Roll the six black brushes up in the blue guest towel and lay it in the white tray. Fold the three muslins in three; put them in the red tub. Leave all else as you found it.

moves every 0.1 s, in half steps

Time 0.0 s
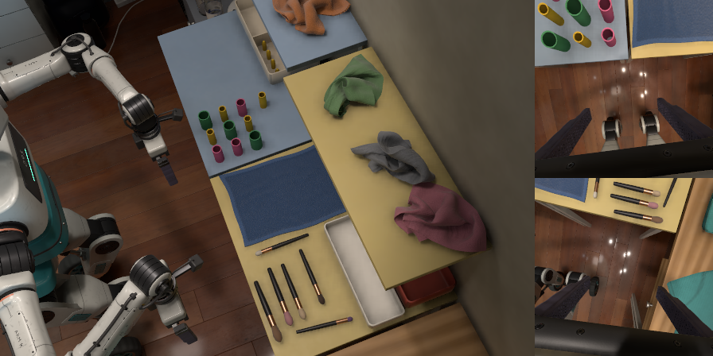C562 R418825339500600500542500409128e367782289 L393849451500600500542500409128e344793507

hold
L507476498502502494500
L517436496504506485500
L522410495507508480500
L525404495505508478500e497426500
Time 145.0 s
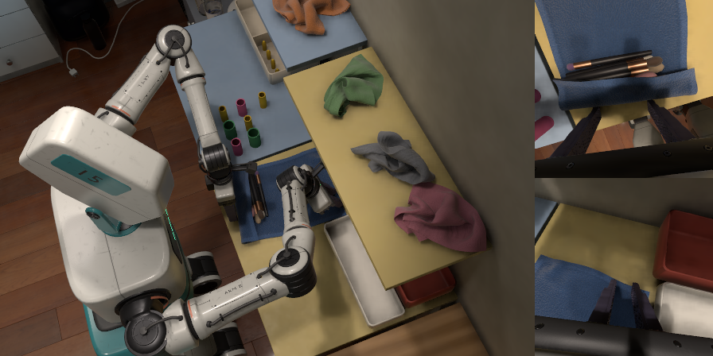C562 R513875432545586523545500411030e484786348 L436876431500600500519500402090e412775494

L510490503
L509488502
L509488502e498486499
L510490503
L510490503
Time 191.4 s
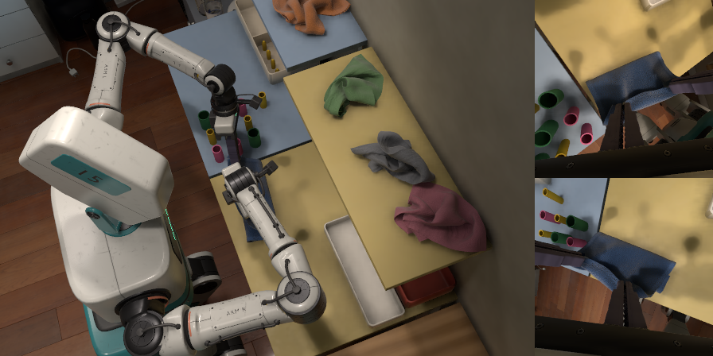C562 R448846420488594532542534416003e488775331 L443848449503594465497466406004e375774506

hold
hold
hold
hold
hold
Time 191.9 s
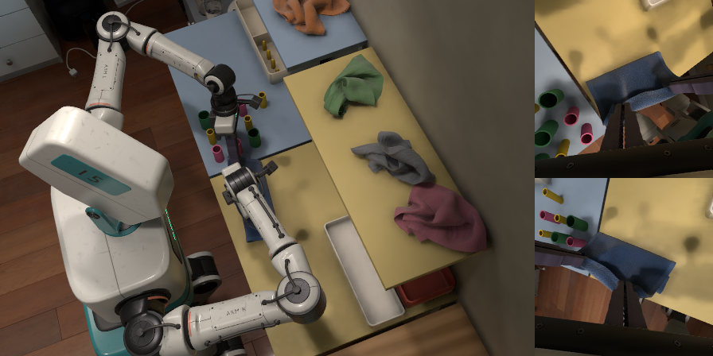C562 R448846420488594532542534416003e488775331 L443848449503594465497466406004e375774506

hold
hold
hold
hold
hold
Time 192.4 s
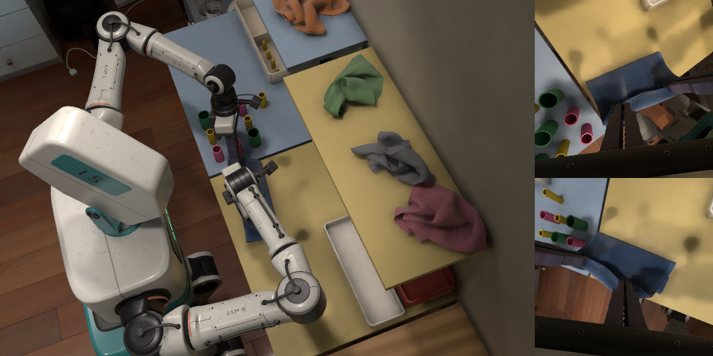C562 R448846420488594532542534416003e488775331 L443848449503594465497466406004e375774506

hold
hold
hold
hold
hold
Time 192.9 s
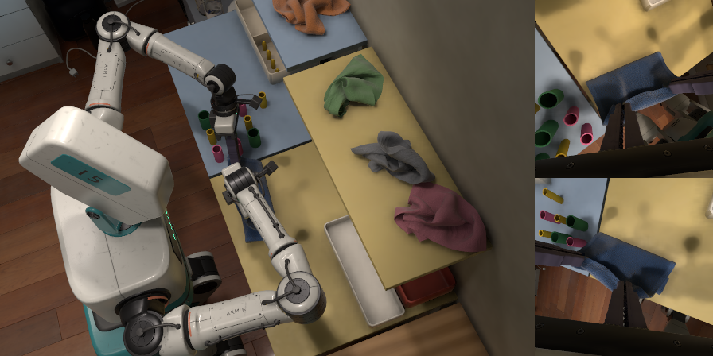C562 R448846420488594532542534416003e488775331 L443848449503594465497466406004e375774506

hold
hold
hold
hold
hold
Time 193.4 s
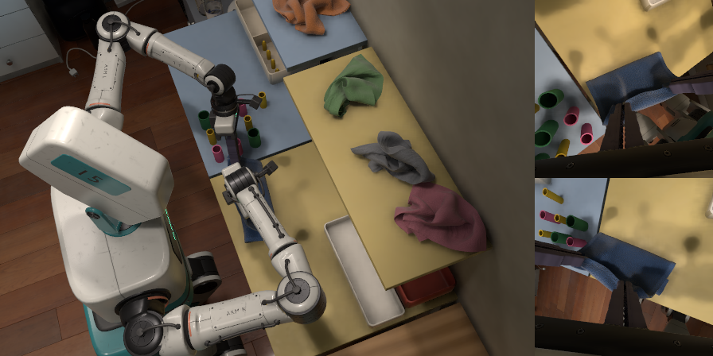C562 R448846420488594532542534416003e488775331 L443848449503594465497466406004e375774506

hold
hold
R504498501 L504498501
R527494505502504491500 L526494506504496493500
R552490510501506483500e495476503 L549492510506494484500
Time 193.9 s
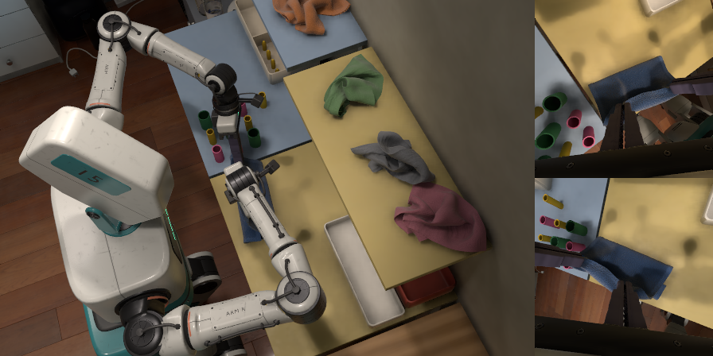C562 R452846421493594533542533415003e488774331 L447847450507594467498467406004e375774506

R563490512501506477500e493470505 L561492512507494480500
R566492512501506477500e495476503 L563494512508494478500
R566496512501506477500 L563498512510494479500
R566500512501506480500 L563500512508494481500
R565506513500504482500 L561506512507496482500e526492494
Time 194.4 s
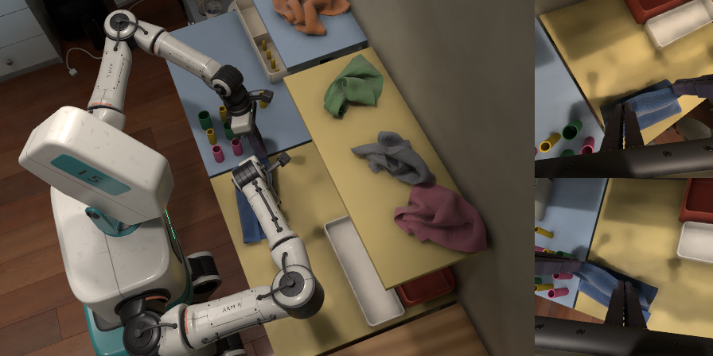C562 R470844424513593533543525413003e487769332 L464847453526593475497475403004e380772505

R563514512499504483500 L558512512509496484500e526490494
R561520512499504483500 L558518512509496484500
R558524512499502483500 L556522511507498485500
R556526511499502483500 L553526511509498487500
R556528511499502483500e497504516 L553526511509496487490
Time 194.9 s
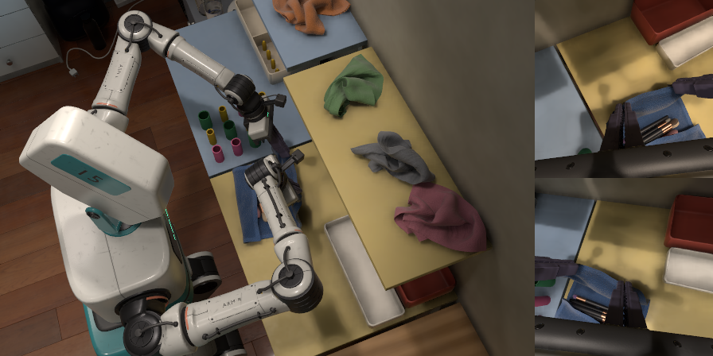C562 R486851428528591531544516412003e486771336 L479852457538591483497483401004e389772503

R553530511499502486500 L550530509509498487500
R550534509498502487500 L548534509509498489500
R548540509496502489500 L545536509508498491500
R545540509495500488500 L543538508508498491500
R543542508496500486500 L540540508509500489500
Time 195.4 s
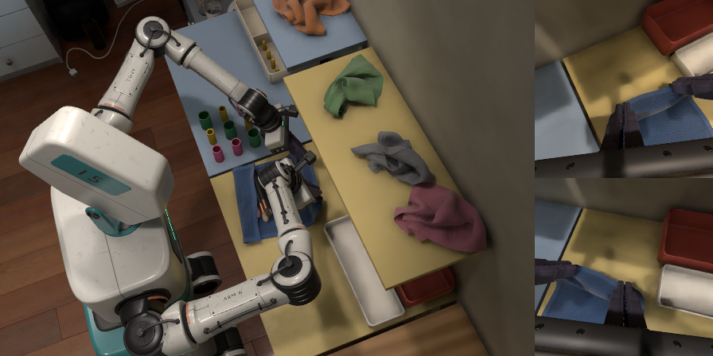C562 R500861430539588528545508411003e486776341 L492862459547588491497491400004e399775501

R543542508498502487500 L540540508511500491500e540512484
R543544508496502492500 L539540510510500495500
R540544508494500495500 L538538508507500498500
R539544507493500496500e492526522 L536540510507500498500
R535542506494500498500e491524526 L533538510507500498500
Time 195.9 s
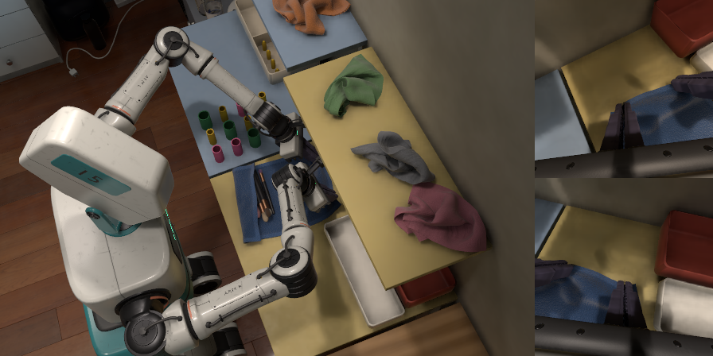C562 R511873433544587523545501410003e484784347 L502873461550587497497498400004e410779496

R523526504497500497500 L519524506506498500500
L506508502
hold
hold
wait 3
R500500500500500500529 L500500500500500500528
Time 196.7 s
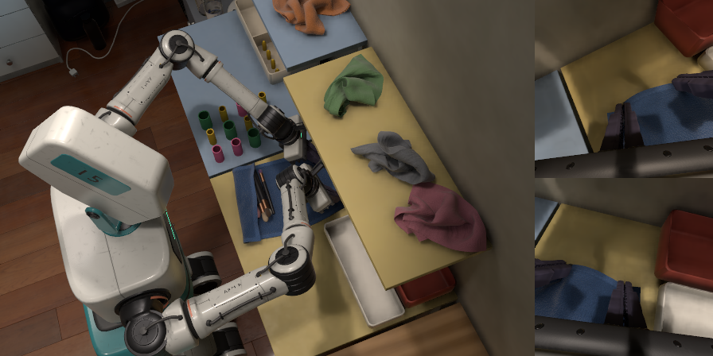C562 R513875433545587523545500410003e483786349 L504875462550587498497500400004e412781495

hold
hold
hold
hold
hold
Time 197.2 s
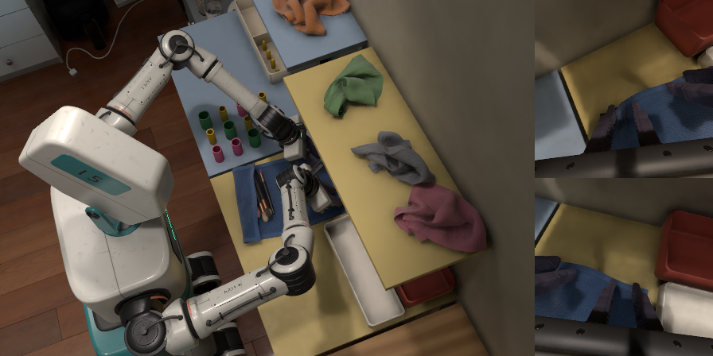C562 R513875433545587523545500410032e483786349 L504875462550586498497500400032e412781495

hold
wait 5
R485470493500496500508 L496490502
R468444486499492502500 L490482502
R462444486499482502500 L487478500
R464462487496472502500 L488482498
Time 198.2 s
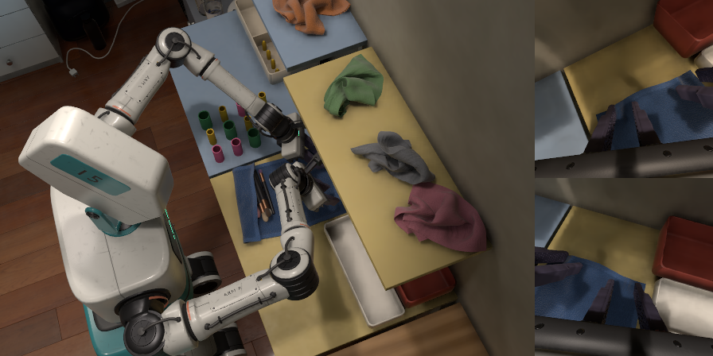C562 R507867431543587525551500414040e485780344 L502872462550586498497500400032e410779496

R461470488495466503500 L498486493500496500500
R456472487496466505500e506466465 L505488488500492500500
R453472484496466505500e505468463 L509494484500490500500
R450472481496466505500 L511498481500490500500
R447476482497466503500 L510500479502492501500
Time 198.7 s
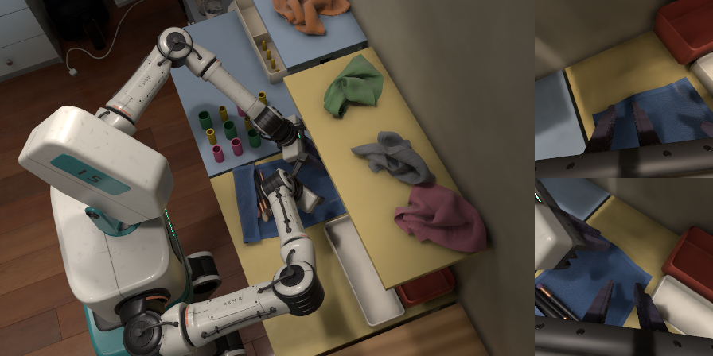C562 R495858426530589534576499435040e487772334 L503870458550586502504500400032e413778494

R449482483497466503500 L510500479500494500500
R449488483496466505500 L510500482500494500500
R450492484497466503500 L511500481500494500500
R452496488504466501500e502498473 L510500479500494500500
R453500494508468499500e503500471 L510502479
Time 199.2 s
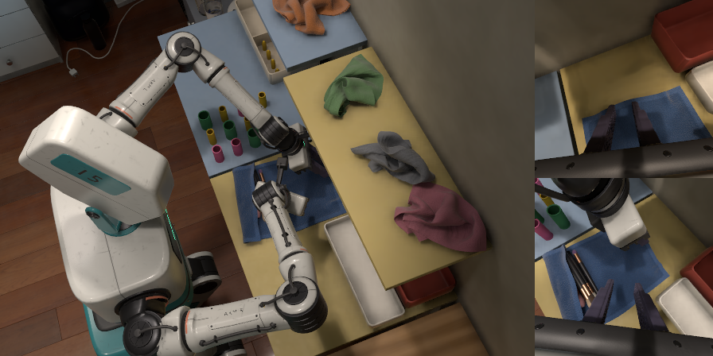C562 R481855422517590541593500462040e488770326 L506870453550587505510500401032e418779490

R450500500511468499500 L510504479500498500500
R448502503511468499500 L510504479
R447502507511468499500 L510506479
R444504510511468499500 L508506481
R443506512511468499500 L505504488
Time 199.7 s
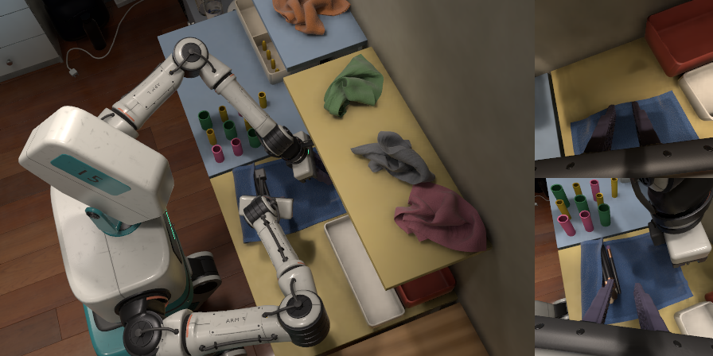C562 R467855423503584554600501492040e489773321 L509871447550587506511500401032e423780487

R443510515511468499500
R442512516513468500500
R445514516511470499500e502516510
R467510508506480500500
R489504504
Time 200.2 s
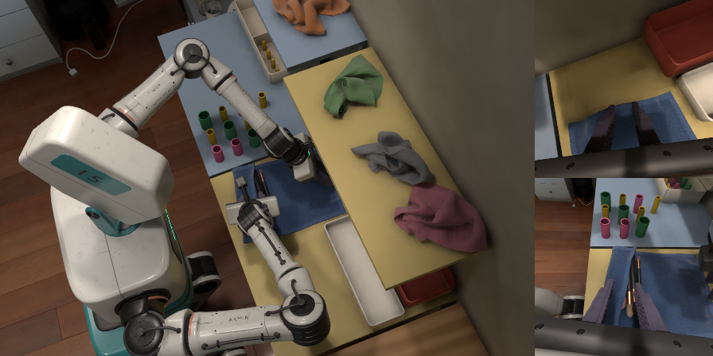C562 R453858427489579560598500519040e490778322 L509871447550587505511500401032e423780486

hold
hold
R495514506504500501494 L502504501
R488528514509500502500 L503510503
R484536515512500502500 L503512503
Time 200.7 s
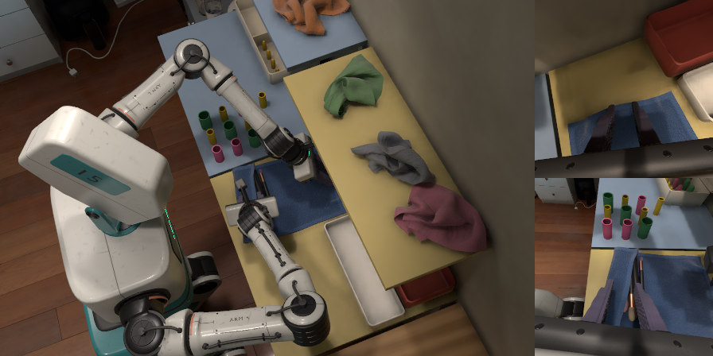C562 R452862428487577563598500520040e490782323 L509872447550587505511500401032e423781486

R484534515512500502500 L502512504
R487534515512502502500 L502512504
R487532515512502502500 L503510503
R492524509 L502510501
R497512503 L500508500
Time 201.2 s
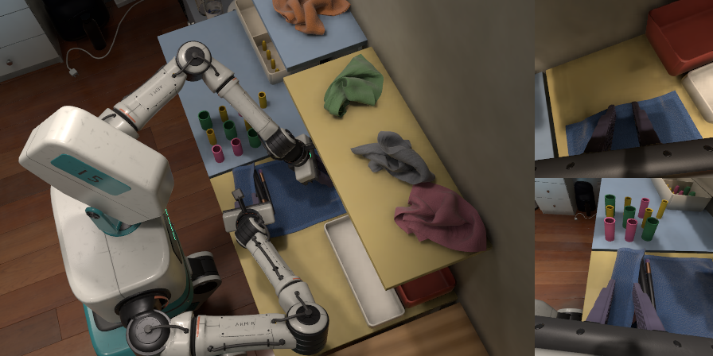C562 R448870432486571569598500519034e490798322 L510875448550587505511500401032e424782486

R500508500 L500508500
R500508500 L500508500
R501506498
hold
hold
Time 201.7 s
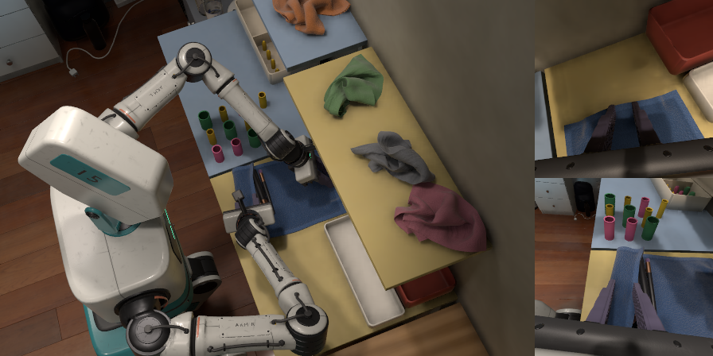C562 R448871432487570570598500519034e489799322 L510876448550586506511500401032e424783486

R498508499501500490500
R498508499503500481495 L500504500500500500495
R501506498502500486500
R504504501500500497490 L500504500500500500490
R504504501 L500504500500500500490
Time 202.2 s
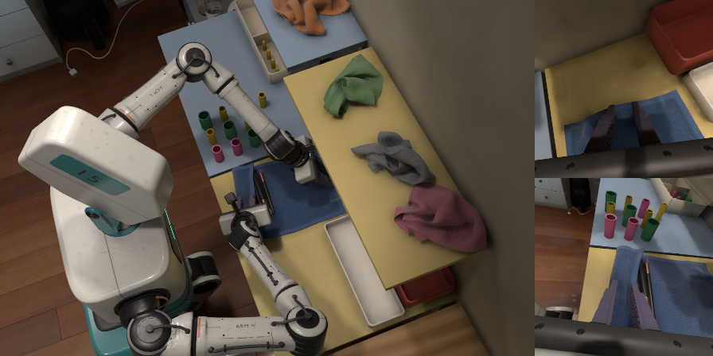C562 R448871432493570571598490519024e489802322 L510876448550586506511500401032e424783486

R507504501497500503497 L500504500499500502490
R506504500496500505500 L498504499499500502497
R506504500499500504495 L500504500500500500492
R507504501499500504500
R507504501497500503495 L500504500502500501490
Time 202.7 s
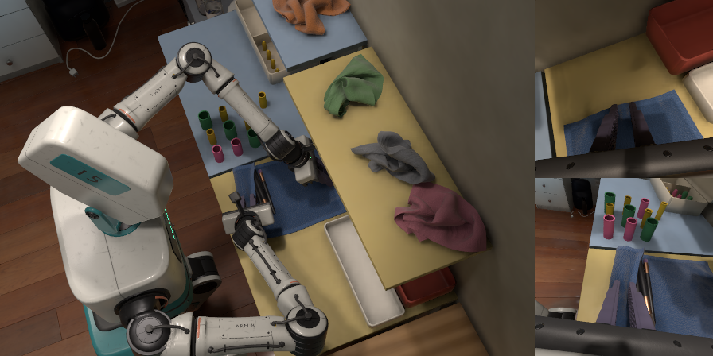C562 R449871432490570571598494520017e489801321 L510876448550586506511500401022e424783486

R510504501497502503500
R507504501497502503497 L499504502499500502496
R507504501497500503500
R506506500497500503497 L499504502500500500497
R508504499497500503500
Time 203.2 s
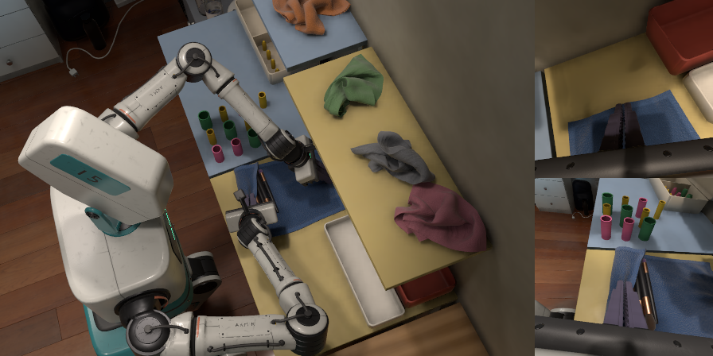C562 R451871433488570570598497519004e489798322 L510876448550586506511500401005e424783486

R506506500497500503500
R506506500497500503500
R506504500497500503500
L500504500500500500490
hold
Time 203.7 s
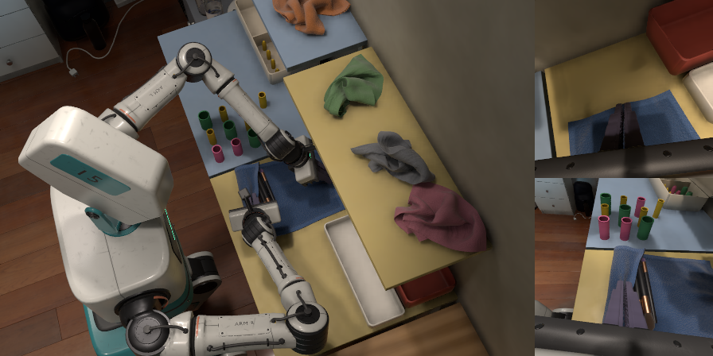C562 R452871433486570570598500520004e490796322 L510876448550586506511500401004e424783486

hold
hold
hold
R498502499 L490488499499500502500
R497498497 L480470499496500502500
R494494498 L476460498e479470516
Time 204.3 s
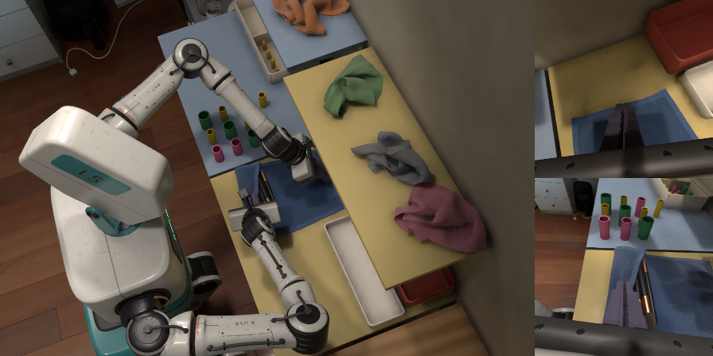C562 R452870433486571569598500519004e490796322 L507872448550587504511498401004e422781488

R494492498 L474460496497500500500e474468518
R496490499502500501500e500490503 L473462498496500502500
R497490500e500494500 L471464497493502502500
R494490500e501498496 L470464495495502503500
R496490499502500501500e500498497 L468466494493500505500
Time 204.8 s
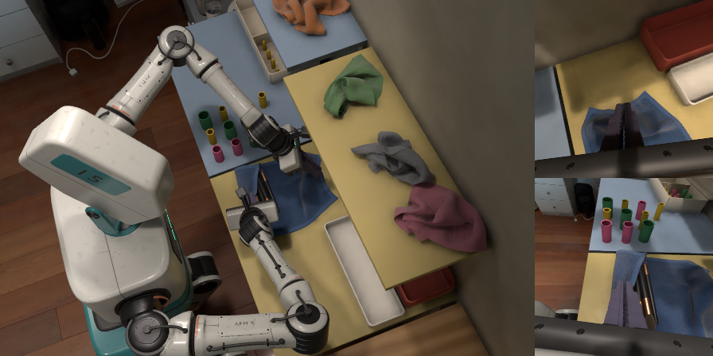C562 R450868433486570570598500519004e490795322 L499862447549587500511494401004e415774492

R496490499e501496496 L467466493493500505500
R496490499503500500500e500498497 L468466494493500505500
R496490499e501496496 L468468494493500505500
R498490499e501496496 L467470493495500503500
R498490499502500501500 L465470491495500503500
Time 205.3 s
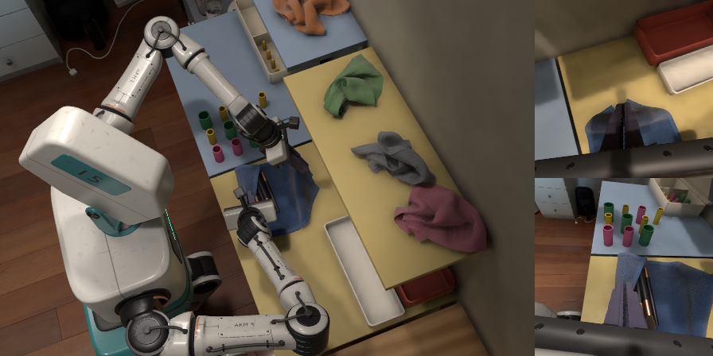C562 R449865432486569571598500519004e490794321 L490853445546589495511489401004e407770496

R497490500 L464470493493500505500
R497490500503500500500 L464470493494502508500
R497490500503500500500 L464470493492502509500
R498492499503500500500 L462472492492502512500
R498492499503500500500 L462472492492504512500
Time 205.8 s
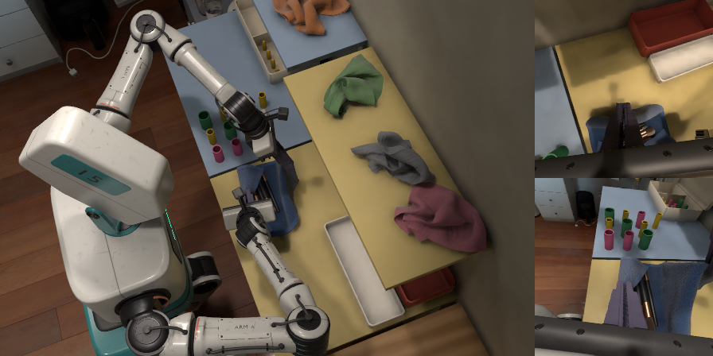C562 R449862432486567573598500519004e490794319 L480845443539592489511483402004e399767499

R498492499 L461472493492504512500
R500492500503500503500 L460474492490502512500
R500492500504500501500 L460474492490502512500
R500494500 L460474492492504512500e478490505
R499492502503500500500 L458474491492504512500
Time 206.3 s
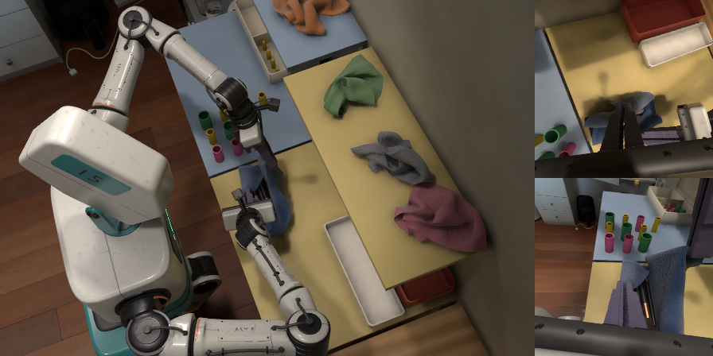C562 R449860432485565574598500519004e490794317 L469837441528594480510477403004e392766501

R500492500 L460478492492502512500
R500496500502500501500 L475486495
R500498500 L493494499497500503500
hold
hold
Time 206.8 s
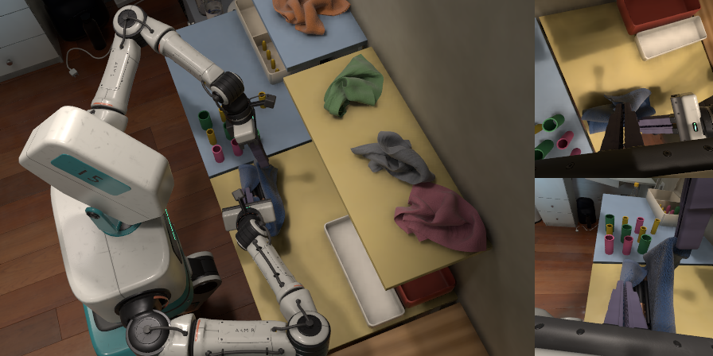C562 R449860432485564575598500519004e490795317 L464835440524594477511474404004e389765502

hold
hold
hold
hold
hold
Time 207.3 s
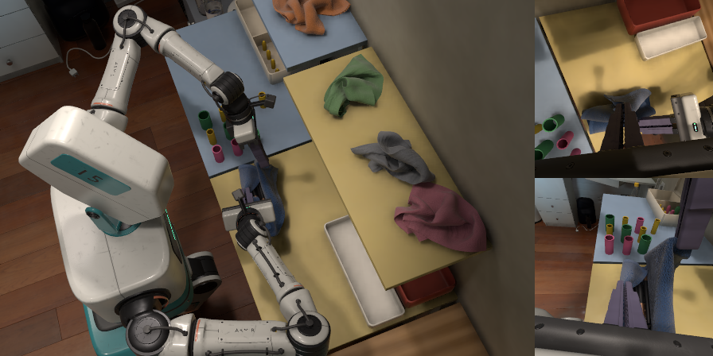C562 R449860432485564575598500519004e490795317 L465835440524594477511474404004e389765502

hold
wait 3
R500496500 L496496499
R502494501 L494492498499500502500
R502492501 L494490498499502504500
R503492500 L494492500
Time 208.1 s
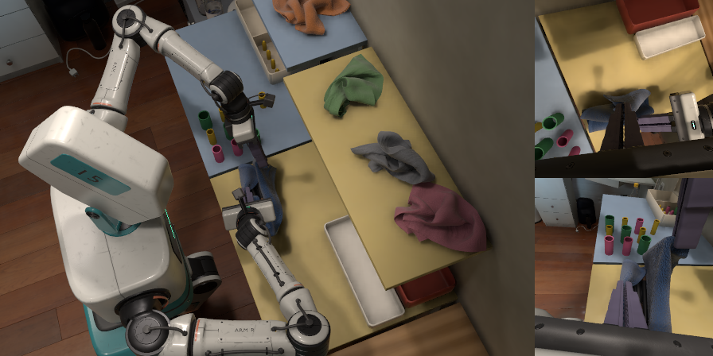C562 R449859432485564575598500519004e490794317 L464833439523595477511474404004e389765502

R503490500 L494492500
R503490500 L493490499499500502500
R502492501 L494490498500500503500
R502492501 L494492498500500503500
L496494499
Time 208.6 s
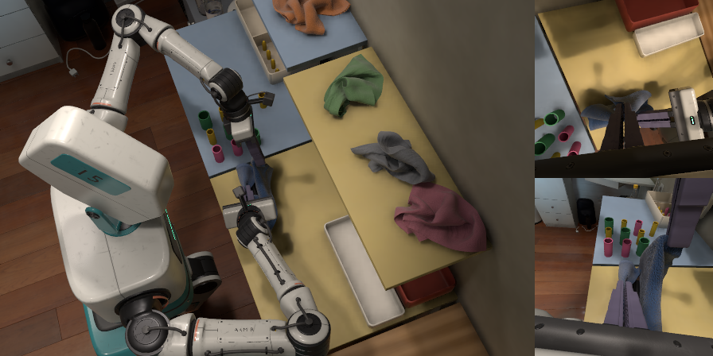C562 R449857432485564575598500519004e490791317 L462831439521595477511474404004e389764501

hold
hold
hold
hold
hold
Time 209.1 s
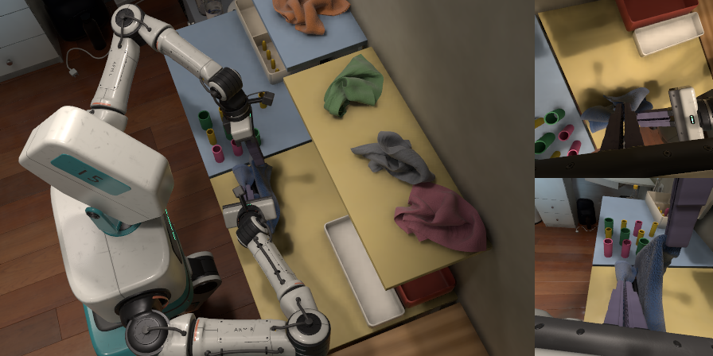C562 R449856432485564575598500519003e490791317 L462831439520595477511474404004e389764501

hold
hold
hold
hold
hold
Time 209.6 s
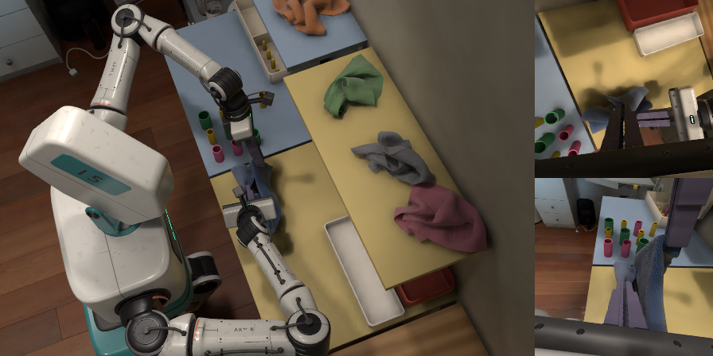C562 R449856432485564575598500519003e490791317 L462831439520595477511474404004e389764501

hold
hold
R506502500504500501500
R510506498507500501500 L503500500
R513506498507500501500
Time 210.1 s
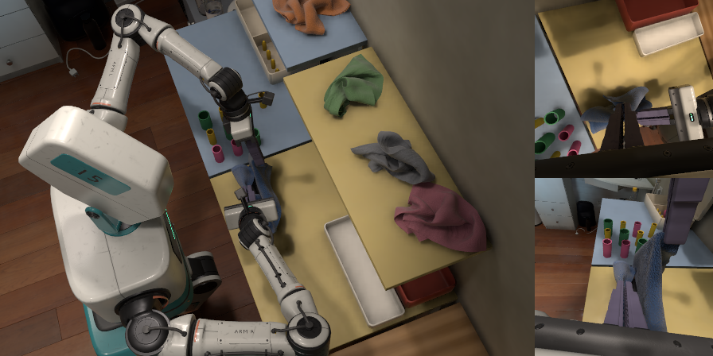C562 R450857432485562577598500519003e490793315 L462831439520595477511474404004e389764501

R511506499507500501500 L503498500
R513508500507500501500
R511508499509500502500
R508508499509500502500 L500498500
R508508499509502502500
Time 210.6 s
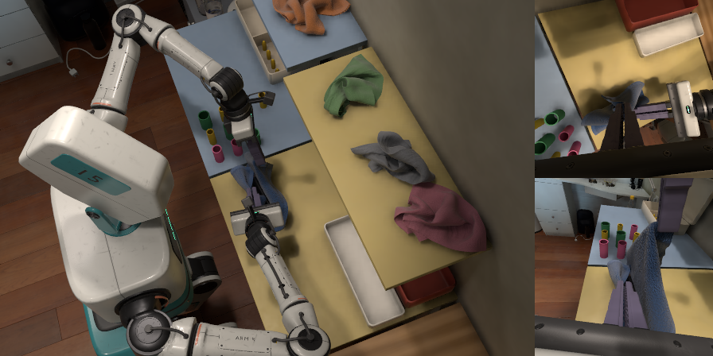C562 R453859432484556581598500520003e489798310 L462831439520595477511474404004e389764501

R508508499509500502500 L500496500
R508510499507500501500
R508510499507500501500 L499496502
R506510500509500502500 L497496500
R506510500509500502500
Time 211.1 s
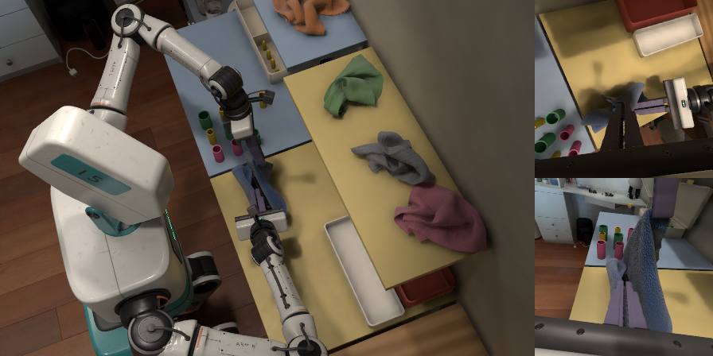C562 R455861432483550585598500520003e488805306 L462830439520595477511474404004e389764501

R506510500507500501500 L498496499
R504506498
hold
hold
hold
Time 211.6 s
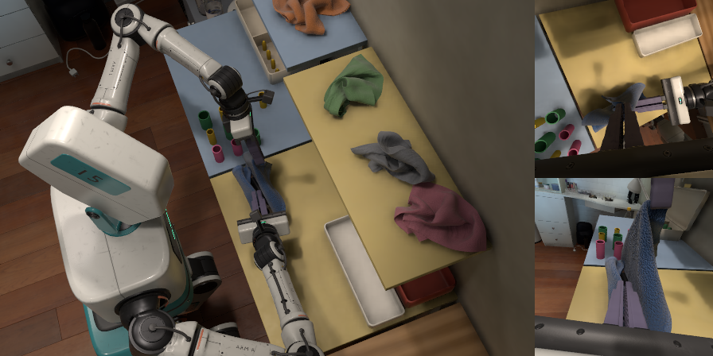C562 R456863432483547587598500520003e487808304 L462829439520595477511474404004e389764501

hold
hold
hold
L497500500
L484502497497502503500
L471504494495502506500
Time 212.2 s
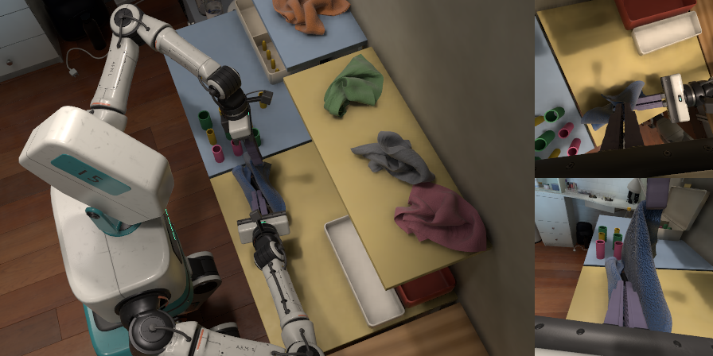C562 R456863432483547587598500520003e487808304 L460830439519595475511473404004e388764502

L464508493494502508500
L464510493495504509500
L467510493495504509500e486502504
L467510493495502509500
L467512493495502509500
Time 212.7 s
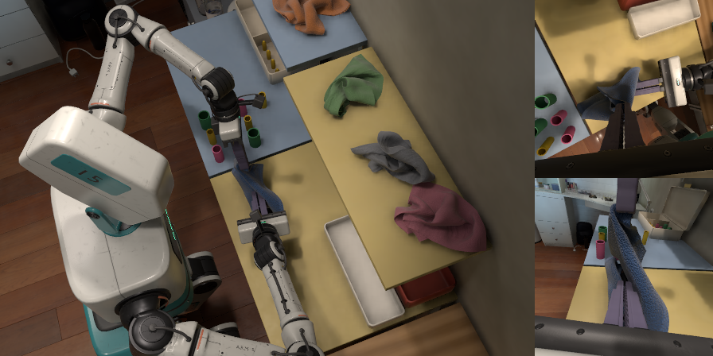C562 R456863432483547587598500520003e487808304 L451832437512595471510470405004e384766503

L467516493495504509500
L468518494495504509500
L471520494495502509500
L473522495496502507500
L473524495498504509500
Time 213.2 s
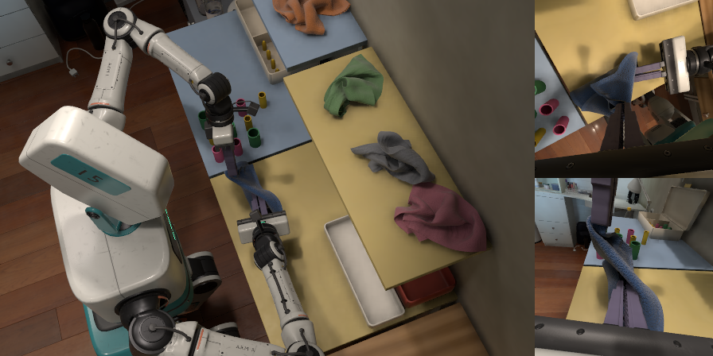C562 R456863432483547587598500520003e487808304 L442838435503594467510467406004e382769504

L475524495498504509500
L478524495496502507500
L480526496496502507500
L480528496498502506500
L480530496500502506500
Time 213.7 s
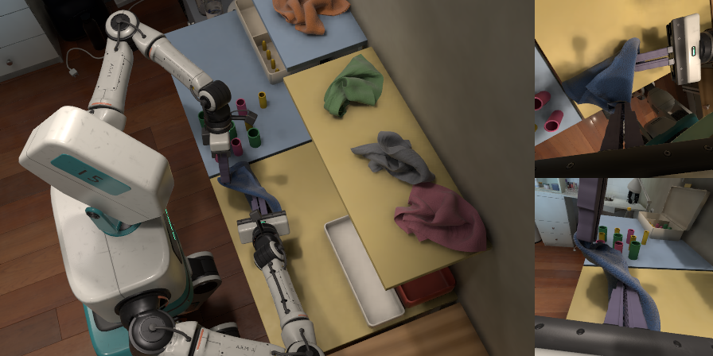C562 R456863432483547587598500520003e487808304 L436845434496594465511465407004e381773505

L481530497500502506500e503502500
L484530497498502506500
L485530496498502506500
L487530497500502506500
L488528498500502506500
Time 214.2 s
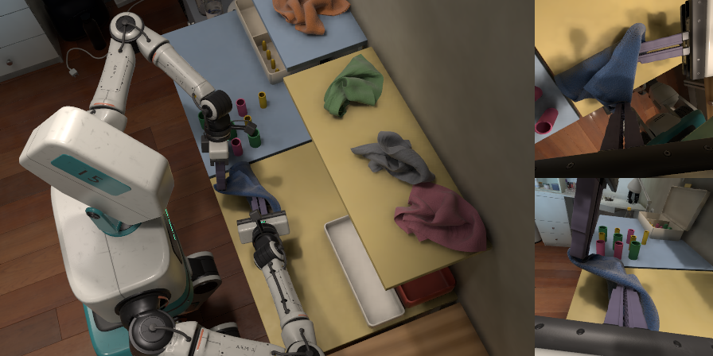C562 R456863432483547587598500520003e487808304 L433853433491593465511466407004e383775505

L493518499
hold
hold
hold
hold
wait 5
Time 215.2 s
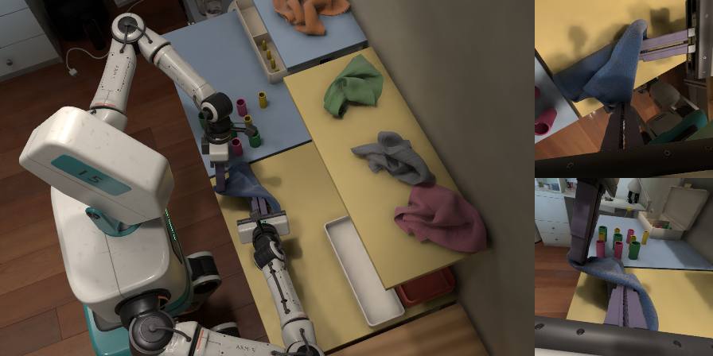C562 R456863432483547587598500520003e487808304 L432855433490593465511466407004e383775505

hold
hold
hold
hold
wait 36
R502502501 L500512500
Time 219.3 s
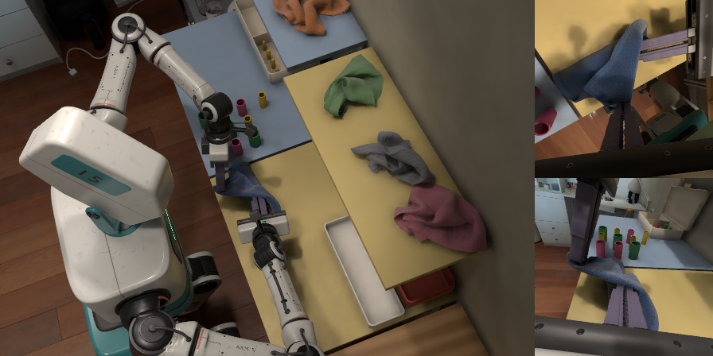C562 R456863432483547587598500520003e487808304 L432855433490593465511466407004e383775505

L500524500
R500502500 L500528500500502500500
R500502500 L500526500
R500502500 L500528500
R500502500 L502528501
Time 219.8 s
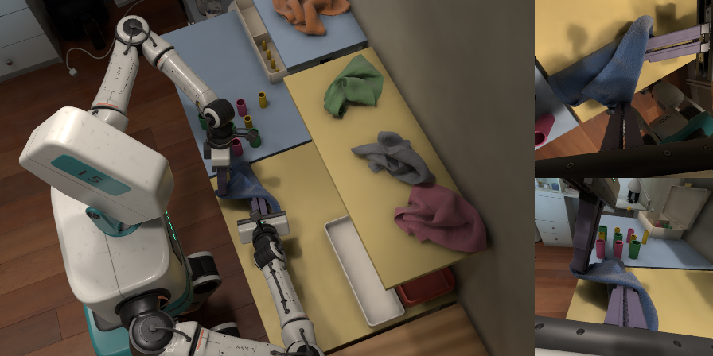C562 R456863432483547587598500520003e487808305 L432862433490593465510466407004e385778505

R503502500 L504526501
R503502500 L504526501e513502498
L506526502
R500500500 L510524503
R500502500 L512524502
